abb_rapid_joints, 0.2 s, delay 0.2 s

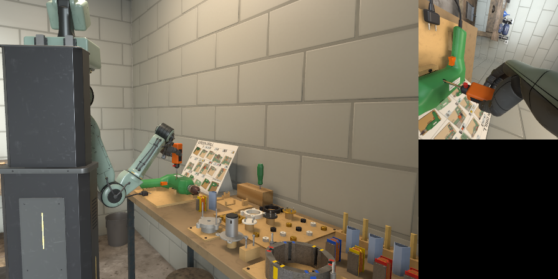R joints 59 13 129 52 -90 -104, 498 -349 220, 67 -58 -47, 65 76 0, 36, tips 20 26 149, 30 81 149, 8 82 149, -14 52 67. Torso joints 643. Base. Camera -1029 -437 431, 99 -6 -9, -6 -100 1
MoveAbsJ [58.6,12.6,128.9,52.0,-89.5,-104.2], vmax, fine, tool0;
g_MoveTo 35.8;
Set_thumb [20.0,26.2,148.9];
Set_index [30.3,80.7,149.4];
Set_middle [8.4,81.6,149.0];
Set_ring [-13.8,51.8,66.9];
Set_torso [643.2];
Set_base [0.0,0.0,0.0];

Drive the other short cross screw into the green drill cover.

MoveAbsJ [60.5,14.4,126.6,57.3,-92.1,-107.1], vmax, fine, tool0;
g_MoveTo 20.9;
Set_thumb [28.6,66.1,134.8];
Set_index [28.5,64.4,144.6];
Set_middle [7.4,66.8,144.1];
Set_ring [-13.7,51.9,66.8];
